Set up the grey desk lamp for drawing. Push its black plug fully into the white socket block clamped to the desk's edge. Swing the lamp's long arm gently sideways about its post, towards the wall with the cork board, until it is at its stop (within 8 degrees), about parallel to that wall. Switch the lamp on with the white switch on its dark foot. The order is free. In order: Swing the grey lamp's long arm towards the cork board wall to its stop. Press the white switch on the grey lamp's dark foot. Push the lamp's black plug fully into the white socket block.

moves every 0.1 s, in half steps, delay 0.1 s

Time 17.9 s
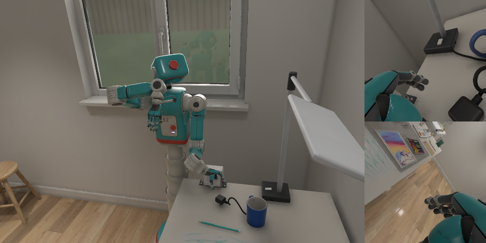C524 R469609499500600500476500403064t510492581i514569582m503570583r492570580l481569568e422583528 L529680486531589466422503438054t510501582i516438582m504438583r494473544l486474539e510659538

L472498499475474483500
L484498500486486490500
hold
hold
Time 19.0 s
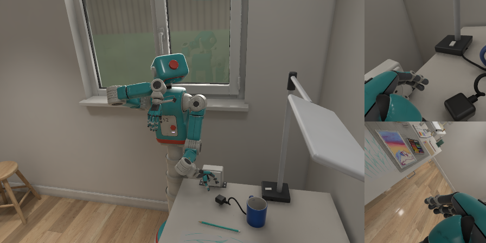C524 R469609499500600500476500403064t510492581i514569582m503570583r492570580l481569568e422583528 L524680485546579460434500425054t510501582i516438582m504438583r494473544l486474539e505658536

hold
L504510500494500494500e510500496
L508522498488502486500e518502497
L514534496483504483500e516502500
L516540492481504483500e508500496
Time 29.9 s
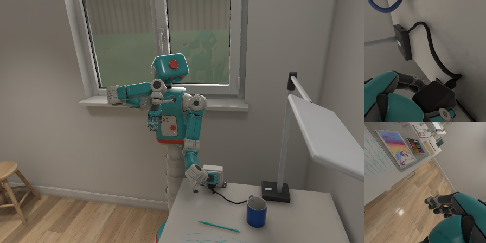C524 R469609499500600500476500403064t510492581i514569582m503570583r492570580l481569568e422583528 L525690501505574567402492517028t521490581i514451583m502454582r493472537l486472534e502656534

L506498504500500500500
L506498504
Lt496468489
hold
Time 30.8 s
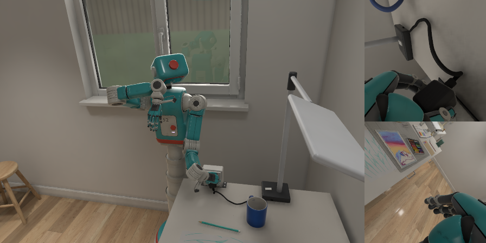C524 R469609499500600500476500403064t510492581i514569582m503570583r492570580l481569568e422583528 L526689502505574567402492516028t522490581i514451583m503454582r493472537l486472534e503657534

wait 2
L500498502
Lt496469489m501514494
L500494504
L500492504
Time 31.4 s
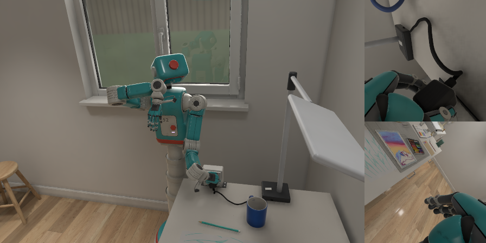C524 R469609499500600500476500403064t510492581i514569582m503570583r492570580l481569568e422583528 L526689501505574567402492516028t523490581i514451583m504454582r493472537l486472534e503657534

L500492504
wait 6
L498498502
hold
Lm499515493
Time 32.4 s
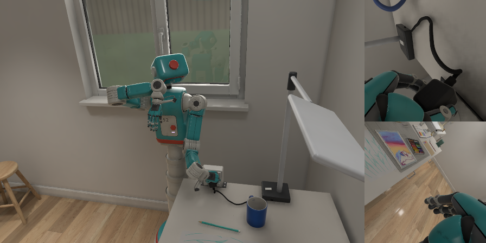C524 R469609499500600500476500403064t510492581i514569582m503570583r492570580l481569568e422583528 L526688502505574567402492516028t524490581i514451583m504454582r493472537l486472534e503657535

hold
hold
hold
L504498510
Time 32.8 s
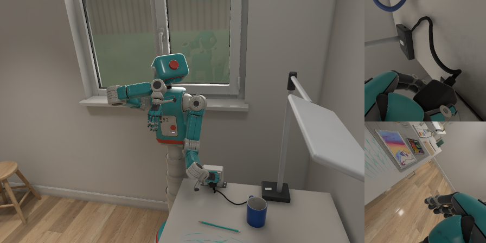C524 R469609499500600500476500403064t510492581i514569582m503570583r492570580l481569568e422583528 L526688502505574567402492517027t524490581i514451583m502455582r493472537l486472534e503657535

L507496518
L505498522t492470490
L499502522
L495508522
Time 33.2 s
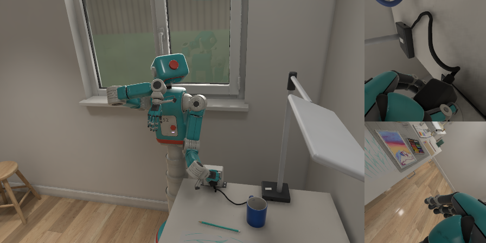C524 R469609499500600500476500403064t510492581i514569582m503570583r492570580l481569568e422583528 L527687504505574567402492517027t526489581i514451583m503455582r493472537l486472534e503658537

L491512526
Lt489470490m501512496
hold
Li499522494m501508497
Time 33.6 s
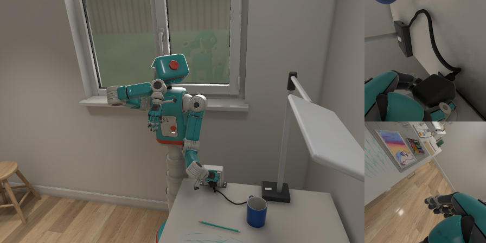C524 R469609499500600500476500403064t510492581i514569582m503570583r492570580l481569568e422583528 L526689506506574567402492517024t527486580i515448583m503457581r493472537l486472534e502658540

hold
hold
L498500504
L500500498
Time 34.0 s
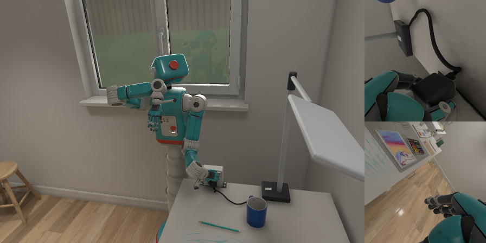C524 R469609499500600500476500403064t510492581i514569582m503570583r492570580l481569568e422583528 L526689506506574567402492517024t527486580i516447583m504457581r493472537l486472534e502658540

L500498500502500504500
L500498500500500510500
L502498500500500514500
L502498502501502518500
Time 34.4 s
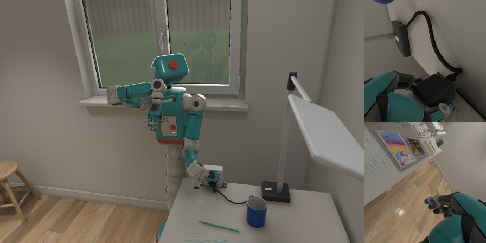C524 R469609499500600500476500403064t510492581i514569582m503570583r492570580l481569568e422583528 L526689505502574567402488516025t525487581i516448583m503457582r493472537l486472534e502658538

L502498502501502522500e496496490
L504496502501500522500t492472490
L504496502501500518500
R500498504 L502498502500500512500
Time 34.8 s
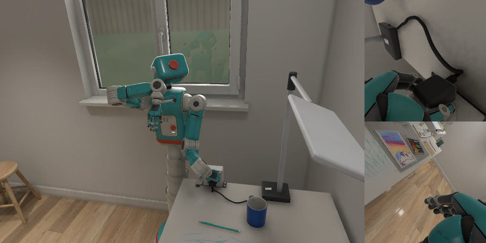C524 R469609499500600500476500403064t510492581i514569582m503570583r492570580l481569568e422583528 L526688505491573567405474517025t524487581i516448583m503457582r493472537l486472534e502658537

Lt493471489
L502498502500500504500
L500498502500502502500
hold
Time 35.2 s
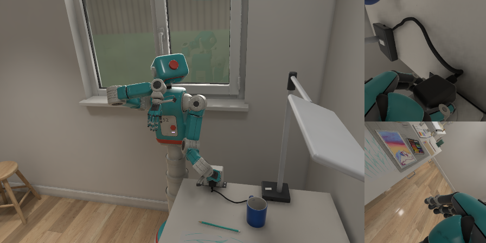C524 R469609499500600500476500403064t510492581i514569582m503570583r492570580l481569568e422583528 L526688505488573567406469516025t524487581i516448583m503457582r493472537l486472534e502658537

Lt494471489
L500498502500500496500
L498498504498500488500
L498498504496504486500
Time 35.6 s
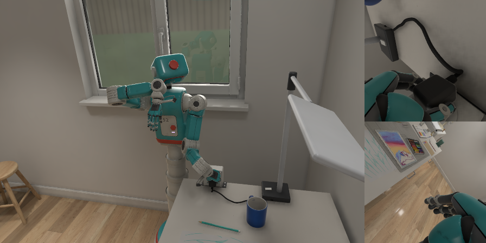C524 R469609499500600500476500403064t510492581i514569582m503570583r492570580l481569568e422583528 L526688505490573567406472517025t525487581i516448583m503457582r493472537l486472534e502658537

L498498504498512492500t495472489e506504510
L496498504500518498500
L496498506500522500500e514508514
L496498506500520500500
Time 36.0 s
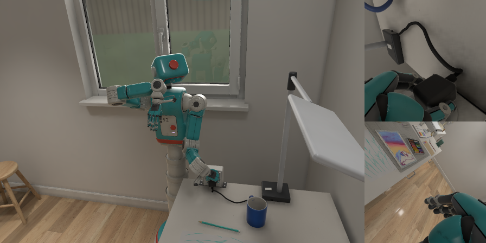C524 R469609499500600500476500403064t510492581i514569582m503570583r492570580l481569568e422583528 L526688505500575566406477526024t526487581i516448583m503457582r493472537l486472534e502659540

L498500508500516500500
L498500510500512500500e508504510
L500498510
L500498510
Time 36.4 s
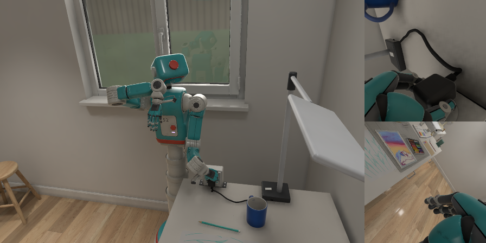C524 R469609499500600500476500403064t510492581i514569582m503570583r492570580l481569568e422583528 L526688506508575566410477536024t528486580i516448583m504458581r493472537l486472534e504660543

L500500510t491473491i498523493
L500500510
hold
hold
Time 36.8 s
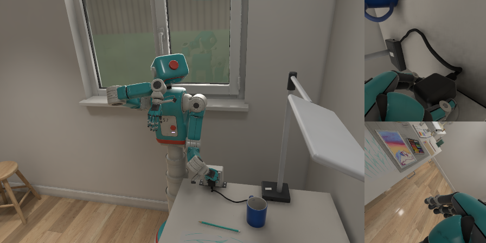C524 R469609499500600500476500403064t510492581i514569582m503570583r492570580l481569568e422583528 L526688507508575566410477536024t528486580i517448583m504458581r493472537l486472534e505660544

hold
L500498504500500500500
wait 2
R498500502
Lt494483496i497515497m500504498
Lt499497500i499503500m500501500
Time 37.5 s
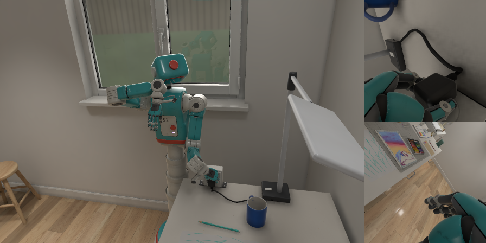C524 R469609499500600500476500403064t510492581i514569582m503570583r492570580l481569568e422583528 L526688507508575566410477537024t528486580i517448583m504458581r493472537l486472534e505660544

Lt500502500i500498500m500498500
Lt500504500i501496500m500497500
Lt497509500i501493499m500490500r500500501l500500501
Lt489512501i500488499m500482501l500501503
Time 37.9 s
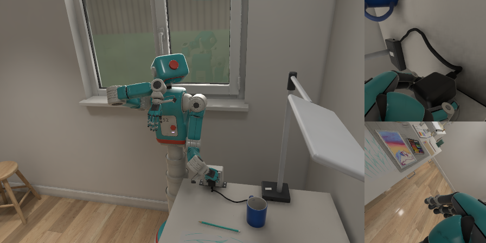C524 R469609499500600500476500403064t510492581i514569582m503570583r492570580l481569568e422583528 L526688507508575566410477537029t529489580i516445583m504456581r493472537l486472534e505660544

Lt489509502i499494500m500480501r500500503l500501502
Lt487504501i499500500m500490500r500502503l501502503
Lt491500501i499504500m500499500r500501504l500501502
Lt493499500l500500502
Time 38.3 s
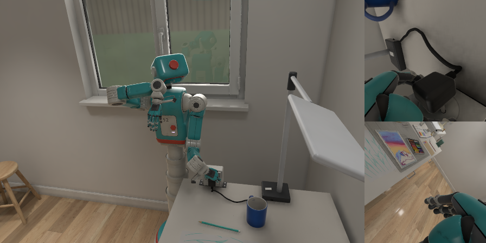C524 R469609499500600500476500403064t510492581i514569582m503570583r492570580l481569568e422583528 L526688507508575566410477536052t516499582i516438583m504437582r493473540l486474537e505660544

Lr500500503l500500501
Lt496499500r500500501
Lt496499500r500500501l501500501
Lt496499500
L502500500t495499500r500500501
L502500494
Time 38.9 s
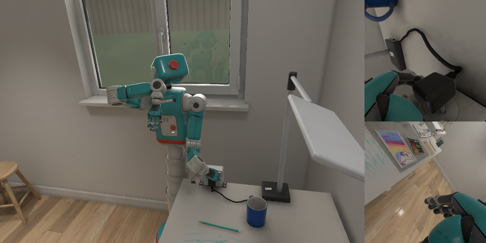C524 R469609499500600500476500403064t510492581i514569582m503570583r492570580l481569568e422583528 L526688507507575566410477536049t512499582i515440582m504440582r493473543l486474539e505660544

L499500482t495499500
L495500470502498498500t499499500l500501500
L489502462502494490500t501500500e505486452
L483504461500492484500t502500500e502482450
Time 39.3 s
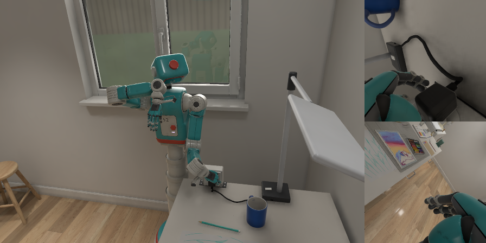C524 R469609499500600500476500403064t510492581i514569582m503570583r492570580l481569568e422583528 L526689502508574566409478535048t508498582i515440582m504440582r493473544l486474539e505659540

L475506471499490478500
L465508483499488476500
L464506499499488478500
L468502513499490482500
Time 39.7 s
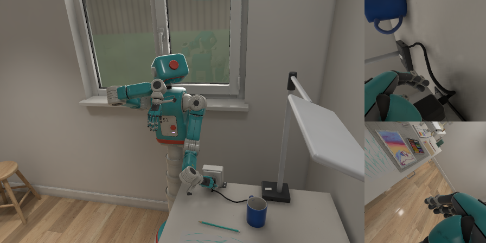C524 R469609499500600500476500403064t510492581i514569582m503570583r492570580l481569568e422583528 L520690496514573567404493528048t509498582i515440582m504440582r493473544l486475539e503655531

L481502523500494488500
L495500524
L503498522
L503498518
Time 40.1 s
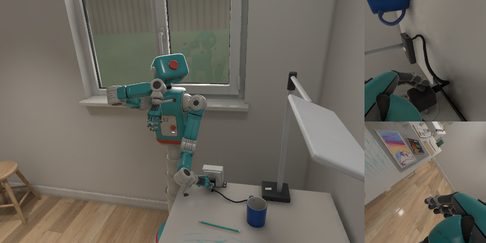C524 R469609499500600500476500403064t510492581i514569582m503570583r492570580l481569568e422583528 L517691499517572568403500525048t509498582i515440582m505439582r493473544l486475539e499655532

L503500520m498501501
L503500522m498502502
L503500522m496503502
L503502524m494504502
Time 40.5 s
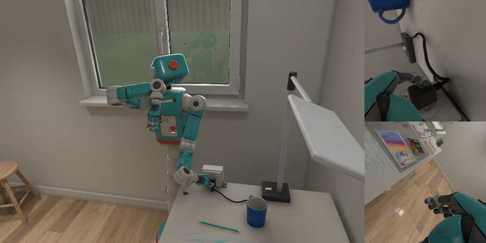C524 R469609499500600500476500403064t510492581i514569582m503570583r492570580l481569568e422583528 L517690501518572567403500526049t509498582i516440582m509438581r493473544l486475539e499656535

Lm493504503
L505502518m492505503
Lm492506502
Lm491506502
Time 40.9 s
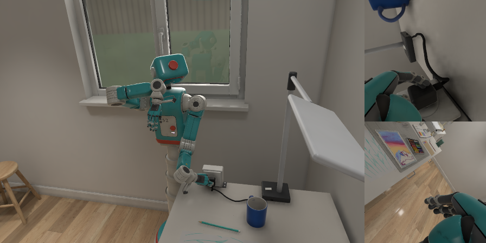C524 R469609499500600500476500403064t510492581i514569582m503570583r492570580l481569568e422583528 L516691502518572567403500526049t509498582i516440583m509438582r493473544l486475539e498657537

hold
Lm491507502
L507502520m491507502
Lm490507502
L505502520m490507502
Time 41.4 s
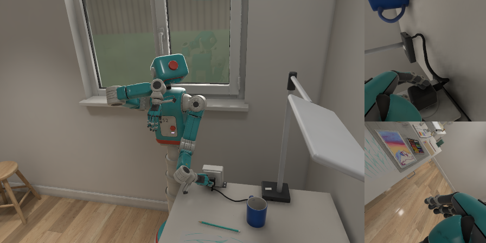C524 R469609499500600500476500403064t510492581i514569582m503570583r492570580l481569568e422582528 L517691502518572567404500526048t509498582i516440583m508439582r493473544l486475539e498657537

L505502522m489508501
L507502522
L507502522
Lm488509501
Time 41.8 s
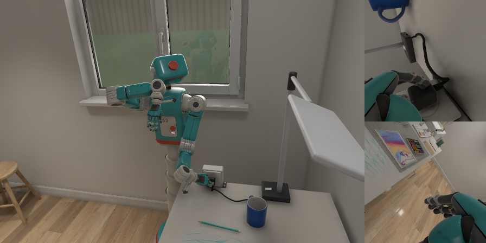C524 R469609499500600500476500403064t510492581i514569582m503570583r492570580l481569568e422582528 L517691502519572567404500527048t509498582i516440583m508439582r493473544l486475539e498657538

hold
L507502522m487510501
Lm487510502
hold
L505502522
Lm486511501
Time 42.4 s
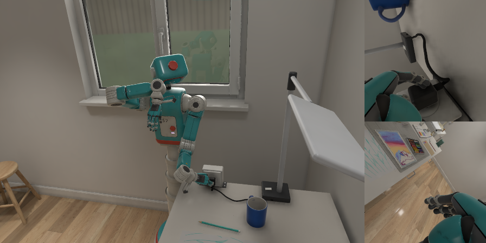C524 R469609499500600500476500403064t510492581i514569582m503570583r492570580l481569568e422582528 L517690503519572566404500527048t509498582i516441583m509439582r493473544l486475539e498657539

Lm486511501
Lm486512501
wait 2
L507504522m486512501
Lm486513501
hold
Lm487513501
L507504524
Lm487514501
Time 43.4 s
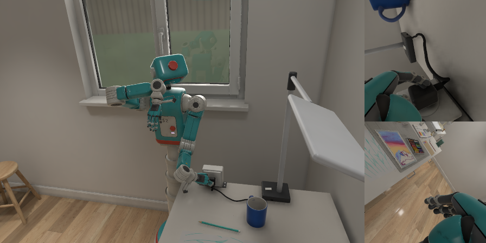C524 R469609499500600500476500403064t510492581i514569582m503570583r492570580l481569568e422582528 L517690503519572566404500527048t509498582i517441583m510439582r493473544l486475539e498657539

hold
hold
Lm487514501
Lm487515501
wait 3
L507502524
L507502526m487516500
hold
Lm487516500
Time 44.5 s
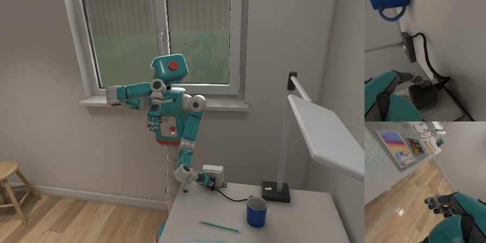C524 R469609499500600500476500403064t510492581i514569582m503570583r492570580l481569568e422582528 L517690503519572566404500527047t509498582i517441583m511440582r493473544l486475539e498658540

hold
hold
hold
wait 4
L500504504
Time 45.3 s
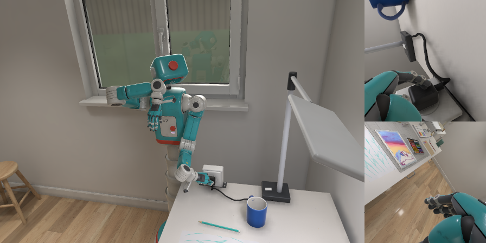C524 R469609499500600500476500403064t510492581i514569582m503570583r492570580l481569568e422582528 L517690504519572566404500527046t509498582i517442583m510441582r493473544l486475539e498658540

L498500488m487514500
L493482472
L489460458
L487446452m501496500
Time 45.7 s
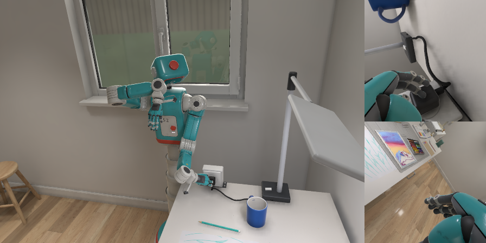C524 R469609500500600500476500403064t510492581i514569582m503570583r492570580l481569568e422583528 L517689501517572567403500525042t509498582i515440582m498451583r493473544l486475539e498656535

R498502496 L489442454m504488500
R500500500 L493452466m505488500
L495466480m504492500
L498480492m503496500
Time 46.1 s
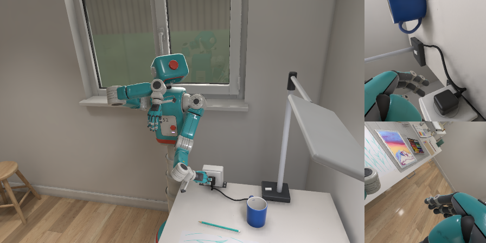C524 R469609499500600500476500403064t510492581i514569582m503570583r492570580l481569568e422583528 L514679491517571568403500524046t509498582i515440582m501444583r493473544l486475539e494648525

hold
hold
hold
hold
